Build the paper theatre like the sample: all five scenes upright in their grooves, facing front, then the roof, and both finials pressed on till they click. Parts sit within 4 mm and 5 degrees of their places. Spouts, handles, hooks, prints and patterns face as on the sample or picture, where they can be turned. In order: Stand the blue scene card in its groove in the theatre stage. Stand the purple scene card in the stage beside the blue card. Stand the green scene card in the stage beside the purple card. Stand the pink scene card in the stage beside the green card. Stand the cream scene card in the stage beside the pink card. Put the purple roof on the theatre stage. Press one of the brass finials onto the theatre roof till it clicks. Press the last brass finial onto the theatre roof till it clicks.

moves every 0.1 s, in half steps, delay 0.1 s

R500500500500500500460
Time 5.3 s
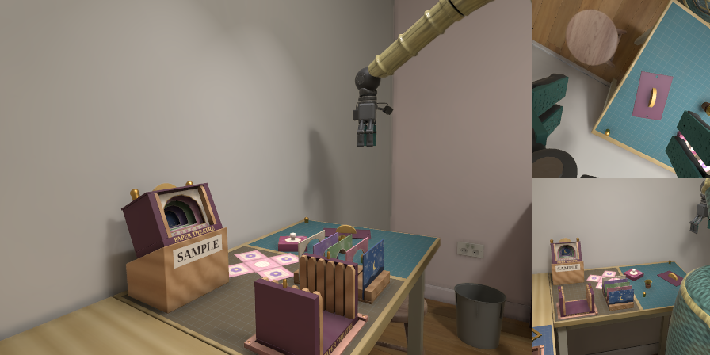C506 R590508547500600500461500408112e659398462

R497502490500498500460
R494504475500494500460
R487508452500486500460
R480512425500478500460
R477518407500474500462
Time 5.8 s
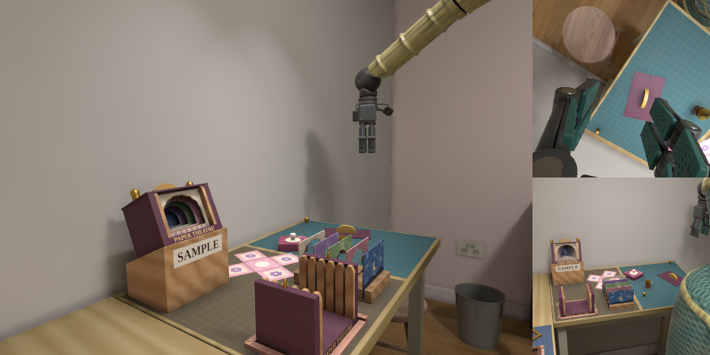C506 R588510537500600500471500404049e660396457

R476520402500472500500
R475520400500470500500
R473520402500470500500
R475522400498470499500
R475522400498472499500e496492466
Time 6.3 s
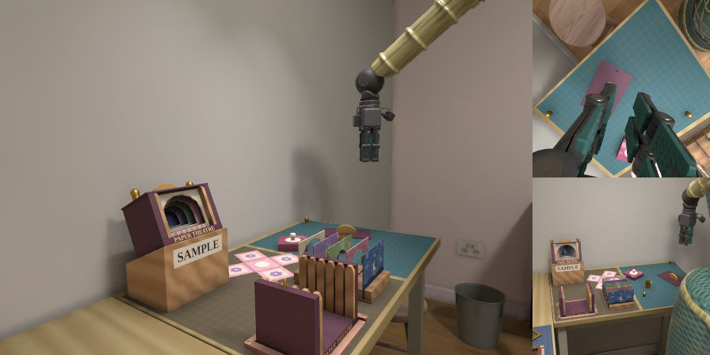C506 R581516509500600501499501400022e660392447

R473520402499472502500e496492466
R472520401499470502500
R475520400497470500500
R476522402498472499500
R473522402500472500500
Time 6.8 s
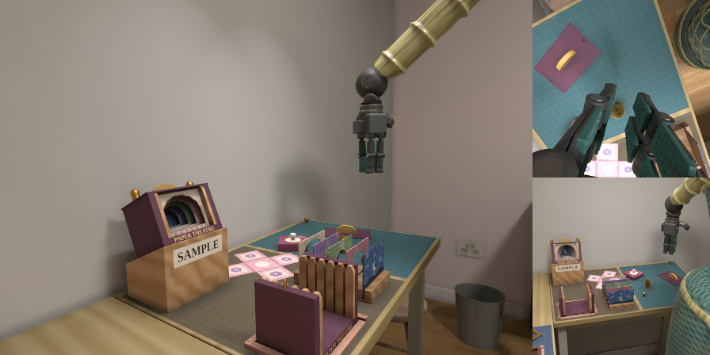C506 R574522482500600501527500404022e659391438

R472520401499470502500
R475520400497470500500
R475520403497472500500e484504472
R473522402500472500500e481506469
R473522399500470500500e480506474
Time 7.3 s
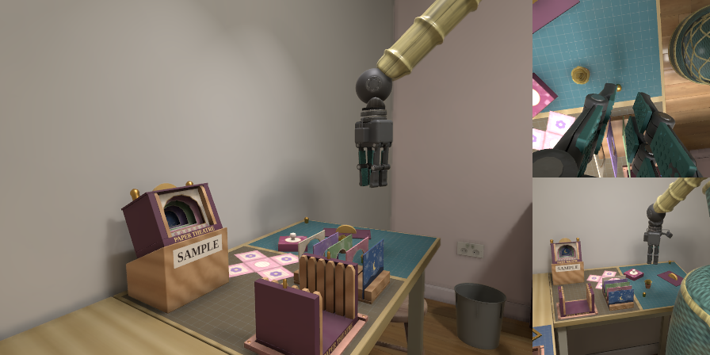C506 R566528454500600501553501415022e654392429

R475520400497470500500e479506475
R475522403497472500500e477508474
R473522402499472502500
R473522399500470500500
R478528416500474500500
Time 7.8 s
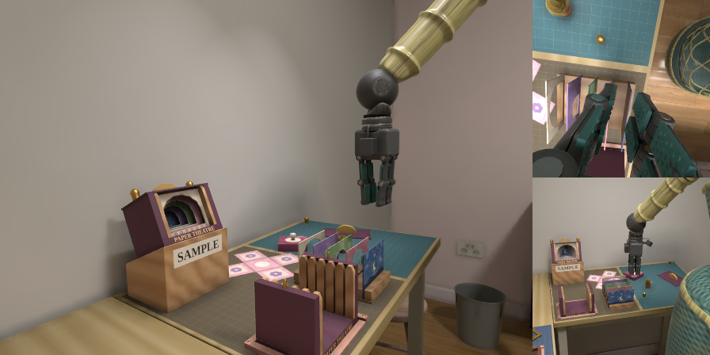C506 R559534426500600501575500433022e647394420

R483542438497482500500
R489544466497490500500
R494534488
R501518496
R501506498
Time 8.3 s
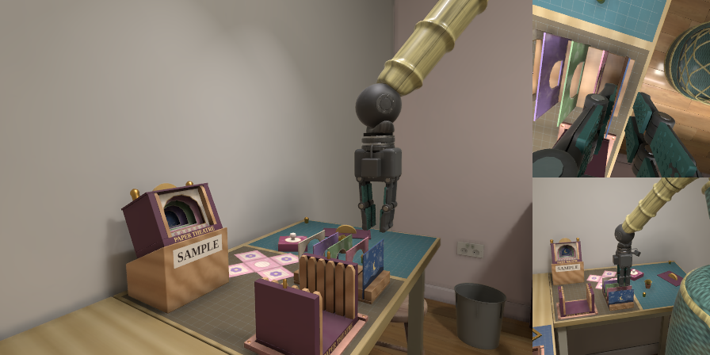C506 R557543417500600500580500440022e640398418

hold
hold
R499502502
R497514500500498500500
R493528499
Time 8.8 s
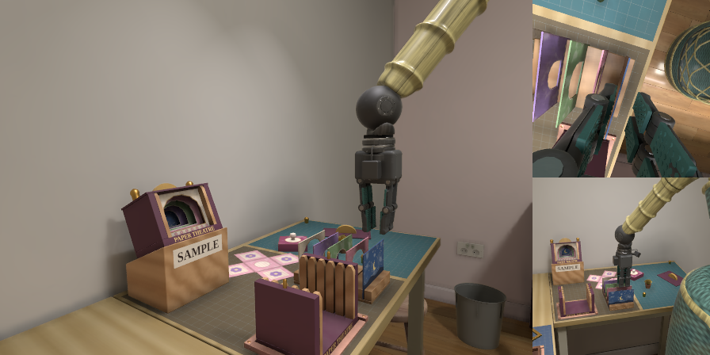C506 R557545417500600500581500441022e639399419

R488542498
R488544498
R496538499
R500526500
R500512500
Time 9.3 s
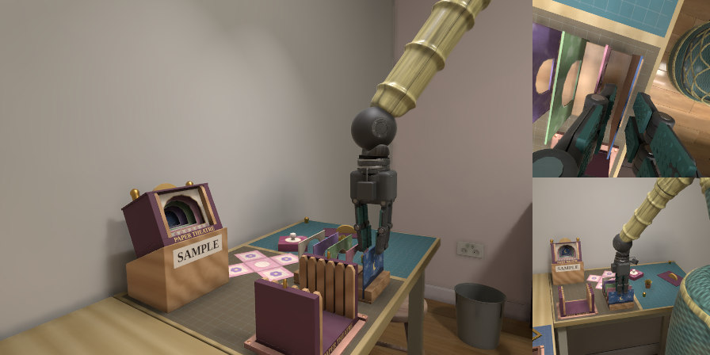C506 R555555417500600500581500441022e631404419

R500504500
hold
R500500500500500500478
R500500500
hold
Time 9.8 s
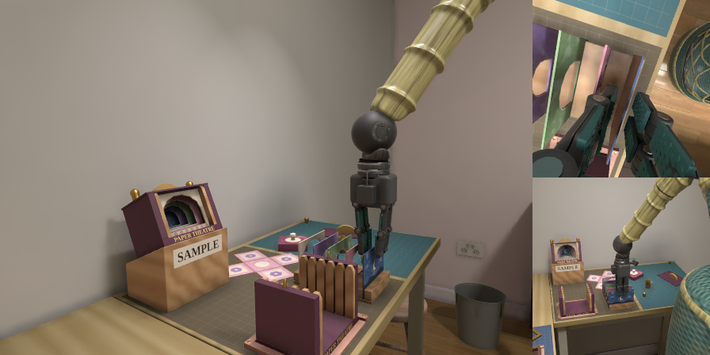C506 R555556417500600500581500441002e631405419

hold
R500500500
hold
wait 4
R500492500
R500476500
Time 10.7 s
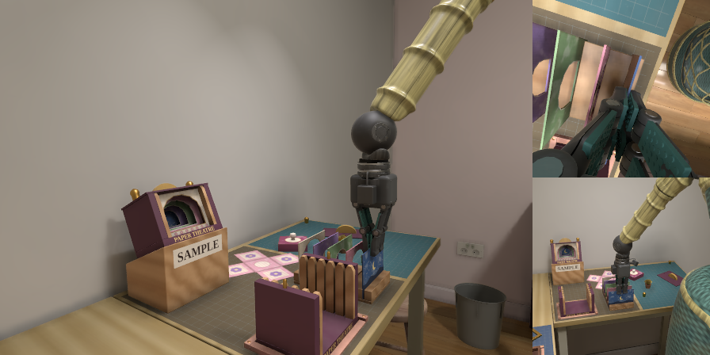C506 R555555417501600500581499441001e631404419

R500448500
R500420500e550466492
R500402500e562460490
R500394497e562462496
R484408488
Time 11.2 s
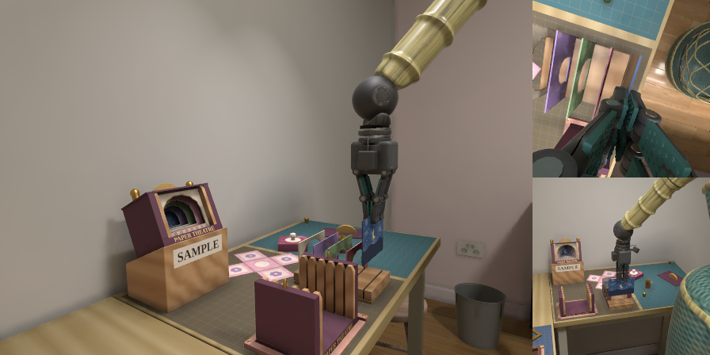C506 R555533417500600500581500441001e645395418

R458430472
R434460455
R418486442e448530497
R412502437e436540500
R412506440e433544500
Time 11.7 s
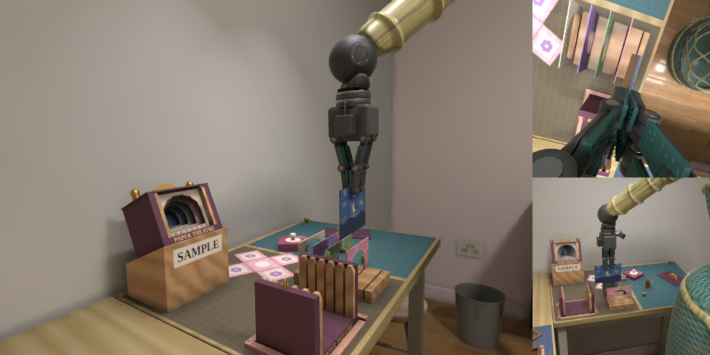C506 R537523405501600500581500441001e637400415

R413506439e433546503
R415504437e431552506
R418506442e437554506
R428508450e443552498
R446512462e455542502
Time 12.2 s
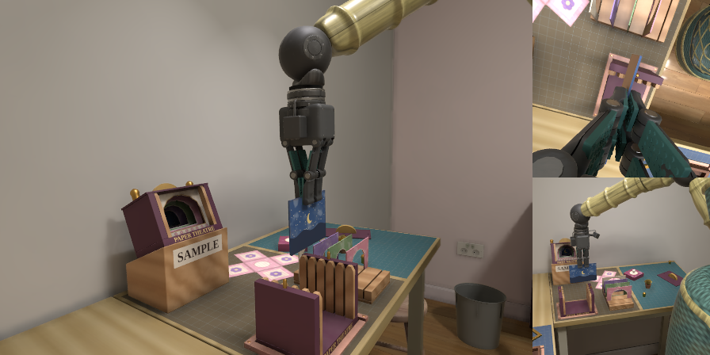C506 R514524389501600500581499441001e619414415

R470516476e471528510
R488514493e486516512
R498508499
hold
hold
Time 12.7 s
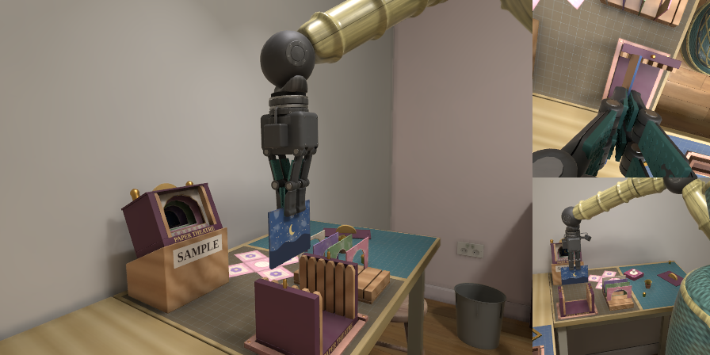C506 R510527386500600500581500441001e615419416

R500498500500498500500
hold
hold
R498508499
R496518499
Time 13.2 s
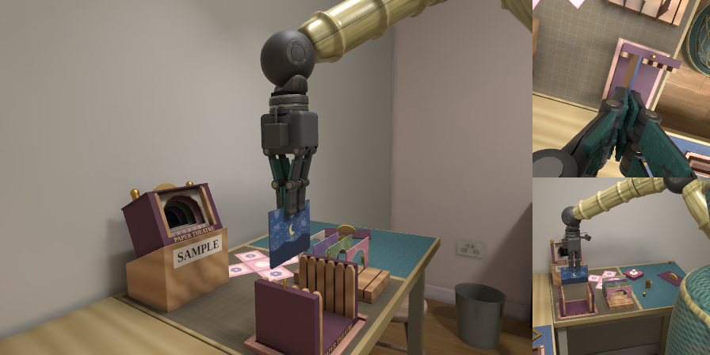C506 R510527386500600500581500442001e614419417

R496526499
R497530500
R500538500
R501548498
R501560498e479522507
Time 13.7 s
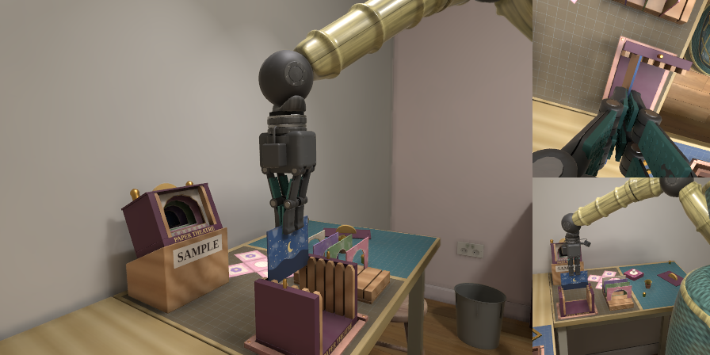C506 R509537386500600500581500441001e611423416

R500564500e473530524
R500562500e474532523
R500554500e481526508
R500536500e487516500
R500522500502500501510e493510499
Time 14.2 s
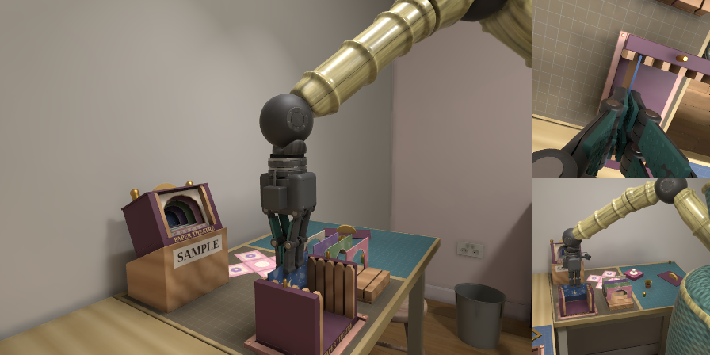C506 R509552385500600500581500442001e605430420

R500510500e497504498
R503504500500500500505
R501500498
hold
R500500500
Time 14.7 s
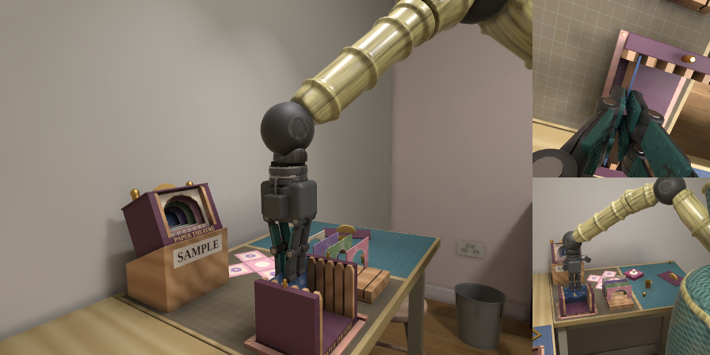C506 R509554385500600500581500441006e604431419

hold
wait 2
R500486500
R502470501
R503446505
R508434516
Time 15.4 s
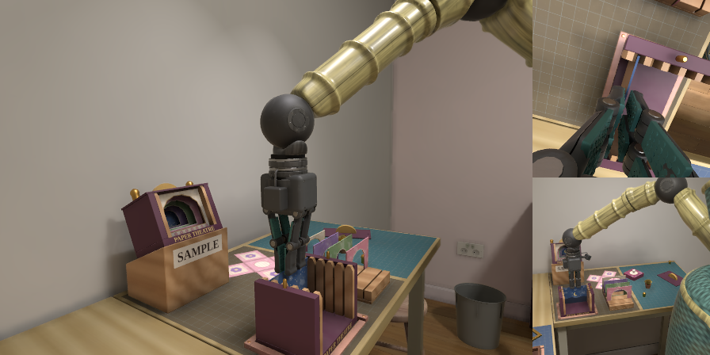C506 R509548386500600500581500442006e607428420

R522452543
R536480570500500500516
R542496585
R543502588
R544508586
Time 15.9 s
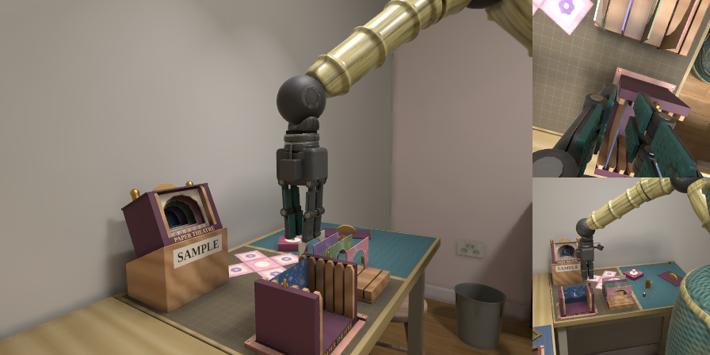C506 R519541404499600500581500442022e616419432

R544510586
R542510585
R543512583
R537512573
R531510561
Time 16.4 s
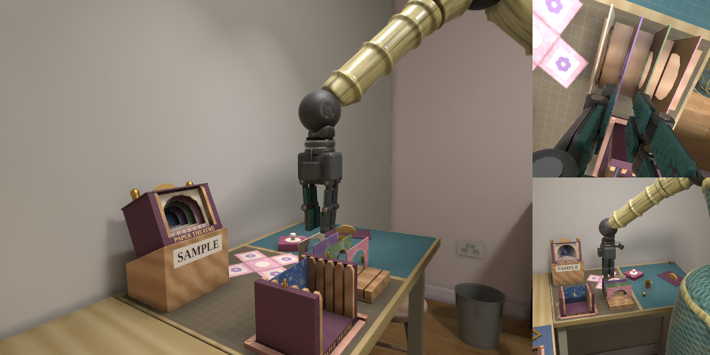C506 R530545427499600500581500442022e625415447

R520506539
R511502524
R505502509
hold
R500500500
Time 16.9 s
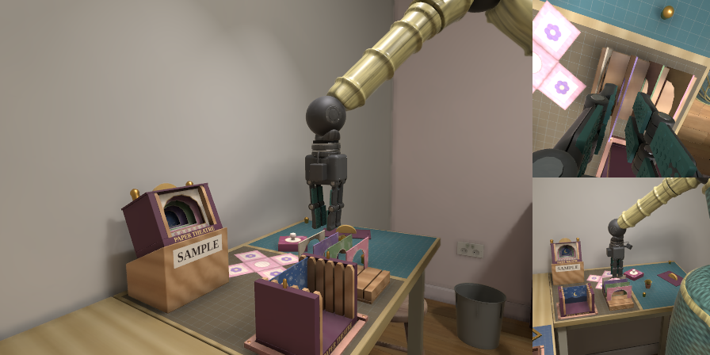C506 R533546433500600500581500442022e627414451

R500498500500502500500
hold
hold
R498512499
R498526499
